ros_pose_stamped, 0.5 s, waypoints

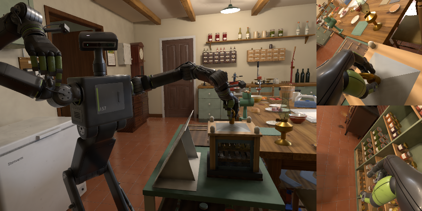R 376 -358 486, 0 0 -100, 100 0 0, 22, tips 15 21 124, 15 72 125, 6 43 74, -10 40 66, -21 39 60. L 550 395 265, 1 1 -100, 0 -100 -1, 17, tips 16 -29 124, 24 -61 126, 6 -61 125, -10 -40 64, -21 -39 57. Base. Camera 1014 -582 514, -70 70 -17, 71 70 -4
right_pose: {position: {x: 0.3757, y: -0.3583, z: 0.4865}, orientation: {x: -0.707, y: -0.707, z: 0.000, w: 0.002}}
right_gripper: {position: 0.0216}
right_thumb: {thumb_x: 0.0146, thumb_y: 0.0211, thumb_z: 0.1242}
right_index: {index_x: 0.0152, index_y: 0.0720, index_z: 0.1251}
right_middle: {middle_x: 0.0060, middle_y: 0.0435, middle_z: 0.0744}
right_ring: {ring_x: -0.0100, ring_y: 0.0401, ring_z: 0.0659}
right_little: {little_x: -0.0213, little_y: 0.0393, little_z: 0.0595}
left_pose: {position: {x: 0.5504, y: 0.3945, z: 0.2647}, orientation: {x: -1.000, y: -0.002, z: -0.004, w: 0.005}}
left_gripper: {position: 0.0171}
left_thumb: {thumb_x: 0.0157, thumb_y: -0.0291, thumb_z: 0.1243}
left_index: {index_x: 0.0239, index_y: -0.0614, index_z: 0.1259}
left_middle: {middle_x: 0.0056, middle_y: -0.0611, middle_z: 0.1251}
left_ring: {ring_x: -0.0097, ring_y: -0.0398, ring_z: 0.0636}
left_little: {little_x: -0.0209, little_y: -0.0390, little_z: 0.0569}
base: {forward: 0.0000, left: 0.0000, turn_left: 0.000}

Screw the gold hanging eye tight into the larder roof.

right_pose: {position: {x: 0.3757, y: -0.3582, z: 0.4866}, orientation: {x: -0.707, y: -0.707, z: 0.000, w: 0.001}}
right_gripper: {position: 0.0215}
right_thumb: {thumb_x: 0.0148, thumb_y: 0.0210, thumb_z: 0.1242}
right_index: {index_x: 0.0150, index_y: 0.0722, index_z: 0.1251}
right_middle: {middle_x: 0.0060, middle_y: 0.0435, middle_z: 0.0745}
right_ring: {ring_x: -0.0101, ring_y: 0.0401, ring_z: 0.0659}
right_little: {little_x: -0.0210, little_y: 0.0393, little_z: 0.0597}
left_pose: {position: {x: 0.5498, y: 0.3940, z: 0.2634}, orientation: {x: -0.853, y: 0.522, z: -0.005, w: -0.005}}
left_gripper: {position: 0.0010}
left_thumb: {thumb_x: 0.0168, thumb_y: -0.0522, thumb_z: 0.1163}
left_index: {index_x: 0.0220, index_y: -0.0475, index_z: 0.1211}
left_middle: {middle_x: 0.0057, middle_y: -0.0525, middle_z: 0.1210}
left_ring: {ring_x: -0.0096, ring_y: -0.0398, ring_z: 0.0587}
left_little: {little_x: -0.0207, little_y: -0.0394, little_z: 0.0532}
base: {forward: 0.0000, left: 0.0004, turn_left: 0.000}
